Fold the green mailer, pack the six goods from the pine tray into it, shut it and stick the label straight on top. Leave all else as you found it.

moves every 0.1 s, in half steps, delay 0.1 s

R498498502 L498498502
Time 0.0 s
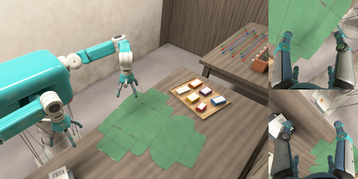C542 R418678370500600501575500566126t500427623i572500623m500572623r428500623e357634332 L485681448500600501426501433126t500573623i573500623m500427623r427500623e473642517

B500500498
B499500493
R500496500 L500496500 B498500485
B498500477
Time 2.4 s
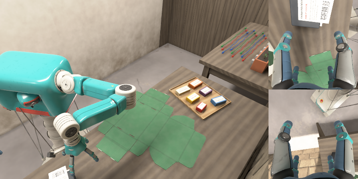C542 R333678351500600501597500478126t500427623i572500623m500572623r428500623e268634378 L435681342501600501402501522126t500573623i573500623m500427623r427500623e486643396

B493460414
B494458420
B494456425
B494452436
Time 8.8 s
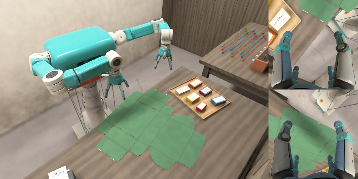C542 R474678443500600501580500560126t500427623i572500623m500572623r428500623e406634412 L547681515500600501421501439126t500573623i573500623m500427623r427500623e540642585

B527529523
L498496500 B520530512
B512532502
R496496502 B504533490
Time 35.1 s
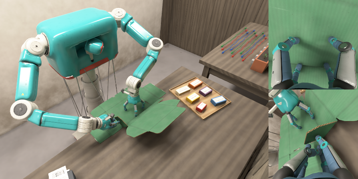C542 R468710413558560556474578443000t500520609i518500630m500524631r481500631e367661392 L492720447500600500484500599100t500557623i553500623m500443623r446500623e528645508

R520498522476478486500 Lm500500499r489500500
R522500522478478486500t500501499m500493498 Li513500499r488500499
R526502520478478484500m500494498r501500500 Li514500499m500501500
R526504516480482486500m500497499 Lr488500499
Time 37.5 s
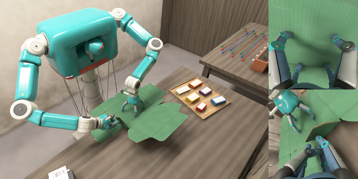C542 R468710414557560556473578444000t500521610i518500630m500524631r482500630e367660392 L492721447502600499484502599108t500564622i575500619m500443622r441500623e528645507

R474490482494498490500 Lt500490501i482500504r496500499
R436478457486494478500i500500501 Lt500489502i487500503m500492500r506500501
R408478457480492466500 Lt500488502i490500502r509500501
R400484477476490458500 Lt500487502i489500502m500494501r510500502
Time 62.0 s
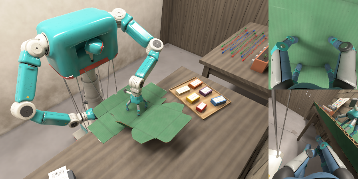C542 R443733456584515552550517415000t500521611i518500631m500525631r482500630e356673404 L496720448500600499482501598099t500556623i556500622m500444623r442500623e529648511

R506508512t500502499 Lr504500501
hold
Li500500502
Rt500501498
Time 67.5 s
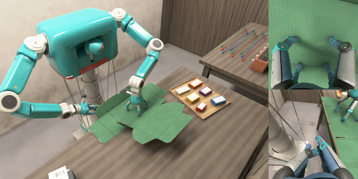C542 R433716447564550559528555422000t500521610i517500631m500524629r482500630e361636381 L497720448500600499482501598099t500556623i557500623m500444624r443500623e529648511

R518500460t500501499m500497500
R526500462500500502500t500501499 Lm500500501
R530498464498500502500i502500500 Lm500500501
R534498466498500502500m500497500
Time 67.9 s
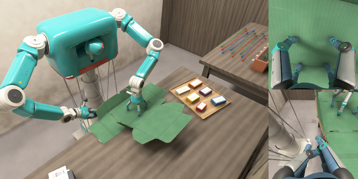C542 R434716439560554560523560423000t500522611i517500631m500525630r482500630e371627378 L497720448500600499482501598099t500556623i557500623m500443623r443500623e529648511

R534498468498500502500i502500500
R536492474498500504500 Li496500502r516500501
R540488482498500504500 Lm500500499
R540482496496500504500t500501499
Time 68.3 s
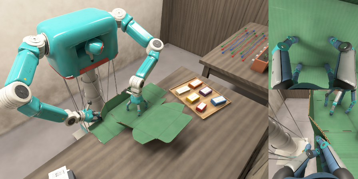C542 R441715432559556559522559422000t500522611i517500630m500525630r482500630e379623378 L497720448500600499482501598099t500556623i557500623m500444623r443500623e529648511

R536480508496500504500t500502499i502500501
R536478518496500504500i503500501
R534480520 Lm500500501
R532484526498500504500t500501499i505500501
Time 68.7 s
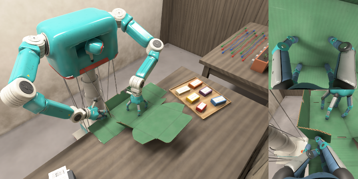C542 R449711433557560557520557420000t500522611i515500630m500525630r482500630e384620379 L497720448500600499482500598099t500556623i557500623m500444623r443500623e529648511

R530492530496500504500i505500501
R528498534496500504500i505500501
R522500526496500504500i504500501 Li495500502r517500502
R500500498500500500500i502500500r501500500
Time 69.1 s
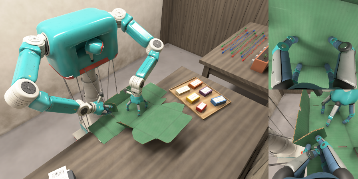C542 R456709440555563555519555419000t500522611i518500631m500525630r482500630e386623380 L497720448500600499482501598099t500556623i557500623m500444623r443500623e529648511

R478500472504500496500i499500500m500497499
R464500462506500494500i498500500
R464502466506500496500i498500500r499500500
R478502480
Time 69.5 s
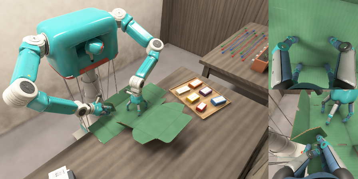C542 R452709436556561556520556419000t500522611i520500631m500525630r483500630e385620379 L497720448500600499482501598099t500556623i557500623m500444623r443500623e529648511

hold
Li495500502m500500499
R502500498 Li494500501
R492502492500504498500i501500500
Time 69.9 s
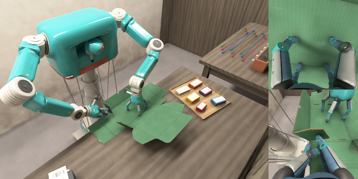C542 R449709434557559557520557420000t500522611i518500631m500525630r482500630e384618379 L497720448500600499482501598099t500556623i557500623m500444623r443500623e529648511

R456504471504516492500i499500500 Lt500500499
R421510455510528484500 Lm500500501
R405526455514536478500 Lr518500502
R406544465514540476500
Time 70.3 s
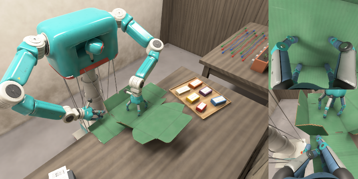C542 R440711429566554552515558420000t500522611i519500631m500525630r482500630e367623378 L497720448500600500482500598099t500556623i557500622m500444623r443500623e529648511

R408556471514542476500 Lt500500501
R416560475512540478500
R442566479510532484500 Li493500503
R472568482506520490500
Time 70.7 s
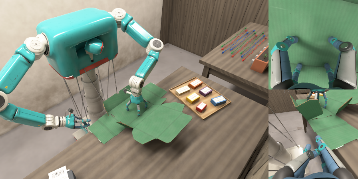C542 R421721422587536533502565424000t500522611i517500631m500525630r482500630e344638385 L497720448501600499482501598099t500556623i557500622m500444623r443500623e529648511

R498566484
R516558486m500497500e536548512
R540530492e538530504
R556498497e530510496 Lm500499499
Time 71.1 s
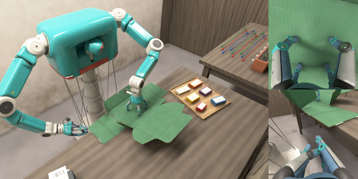C542 R418734419592531526499567426000t500522611i517500631m500525630r482500630e346651390 L497720448500600499482501598099t500556623i557500623m500444623r443500623e529648511

R548476497e516490490
R532460496500498500500 Lm500499500
R516446496 Li492500502
R510436496500496500500i495500498
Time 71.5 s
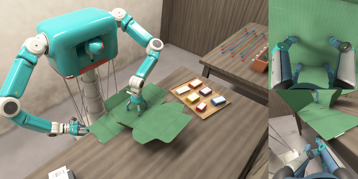C542 R427733419591531526499567426000t500522611i517500631m500525631r482500630e350650388 L497720448500600499482501598099t500556623i557500623m500444623r443500623e529648511

R514434494i501500500 Lm500501500r519500501
R524438492502492500500i503500500
R534442492500484502500i506500501
R540444490500476504500
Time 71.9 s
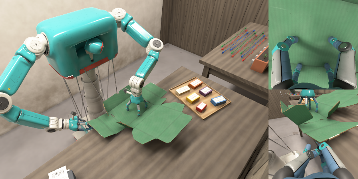C542 R430719418591531528500567426000t500522611i514500630m500525631r482500630e348639384 L497720448500600499482501598099t500556623i557500623m500444623r443500623e529648511

R546446493500470502500i504500501 Lm500499500
R552452495498468502500
R556462501498470506500
R558470509496474508500i504500501m500497499
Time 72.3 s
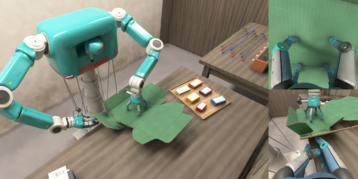C542 R440707417582533547516566427000t500522611i516500630m500525631r482500630e359627379 L497720448500600499482501598099t500556623i557500623m500444623r443500623e529648511

R562480517494478508500i504500501 Li491500502
R564486523492480510500i504500501
R564486525490482512500i504500501
R562488527490484514500
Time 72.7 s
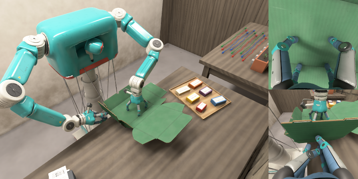C542 R452702421570540559524564427000t500522611i518500631m500525630r482500630e375620378 L497720448500600499482501598099t500556623i557500623m500444623r443500623e529648511

R560492533488490516500
R558498537486494516500
R556506541484496516500
R548512537486500514500
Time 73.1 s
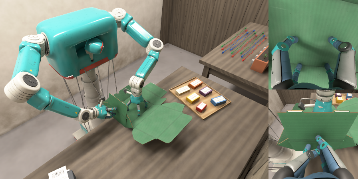C542 R464701428559553560524560424000t500522611i517500631m500525630r482500630e392613381 L497720448500600499482501598099t500556623i557500623m500444623r443500623e529648511

R530508522492502508500i505500501m500497500 Lt500500499i490500502
R506502504500500502500i506500501r501500500
R478496478508500492500r502500500 Lr520500501
R454494457516500484500r501500500
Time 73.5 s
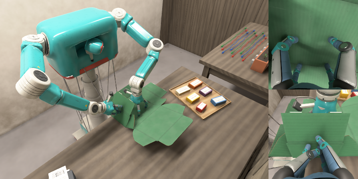C542 R470702433556561556520556420000t500522611i517500631m500525630r481500630e400612383 L497720448500600499482501598099t500556623i557500623m500444623r443500623e529648511

R443498449518502482500 Lt500500501
R443502453516506484500i501500500
R442510465514512486500
R446516475512516488500e428532491 Li489500502
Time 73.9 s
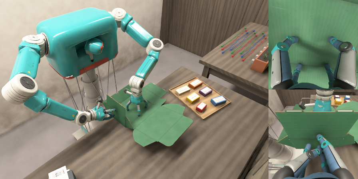C542 R459701424563547562526562426000t500522611i522500631m500525631r483500630e385616379 L497720448500600499482501598099t500556623i557500623m500444623r444500623e529648511

R468510486i498500500m500497499
R492502494502504498500i497500500
Ri498500500
Ri497500499
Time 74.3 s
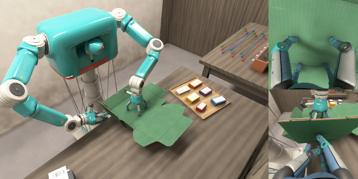C542 R452703421571540559524565428000t500522611i520500631m500525630r483500630e376621378 L497720448500600499482501598099t500556623i557500623m500444623r444500623e529648511

hold
Li488500502
R504502500
hold
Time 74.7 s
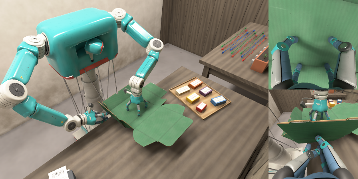C542 R452703421571540559524565428000t500522611i517500630m500525630r483500630e376621378 L497720448500600499482501598099t500556623i557500623m500444623r444500623e529648511

hold
R496496494i500500501m500497500 L496528506
R468480470 L496498506
R441460447498498498500i501500500 L498462508500498502500
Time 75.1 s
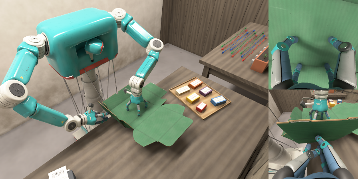C542 R452703421571540559524565428000t500522611i517500630m500525630r483500630e375621378 L497720448500600499482501598099t500556623i557500623m500444623r444500623e529648511

R439434449490494490500 L508430514500486506500i494500501r510500500
R452414465478488482500 L520418524498470510500i506500499r490500500
R472400480468482476500i501500500 L538438540498452516500i509500499r484500499
R486400490466480472500 L551458551500438522500r485500499
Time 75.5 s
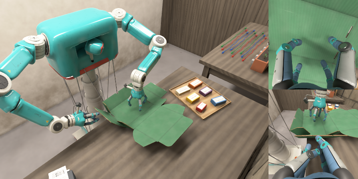C542 R440690410571540558531557424000t500522611i517500630m500525631r483500630e363607378 L499709450496600499471500596099t500556623i547500625m500444623r459500624e534642515

R494436498478486482500m500497499 L555470555500432524500i505500499r491500499
L555474555498430522500
R500496500 L555476555498430522500
L555476555500430524500
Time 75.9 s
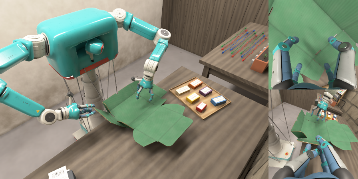C542 R438676409570540559545539420000t500522611i518500630m500525630r483500630e356597380 L510701461482598493430492571099t500556623i555500624m500444623r445500623e543641535

L553474557500430524500
L553474557498430522500e503492600
L555476555498430522500
L551478551498434522500
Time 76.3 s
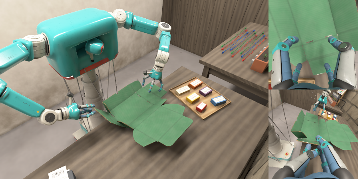C542 R438676408570540559545539420000t500522611i518500630m500525630r483500630e356597380 L522696473472594479406477525099t500556623i556500623m500444623r444500623e545639557

Rm500497500 L532484532498460514500
hold
R498500500
hold
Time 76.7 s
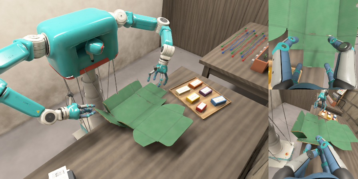C542 R438676409570540559545539420000t500522611i518500630m500525631r483500630e356597380 L530693480470590469406467495099t500556623i556500623m500444623r444500623e544636569

hold
Rm500497499
R498496502
R496496502 L496498502
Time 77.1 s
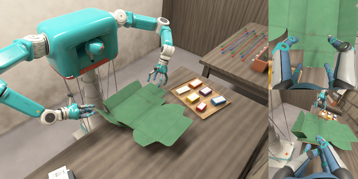C542 R438677409570540559545539420000t500522611i518500630m500525631r483500630e356597380 L530693479470590469406467496099t500556623i556500623m500444623r444500623e544636569

R496496502
hold
hold
Rm500497500
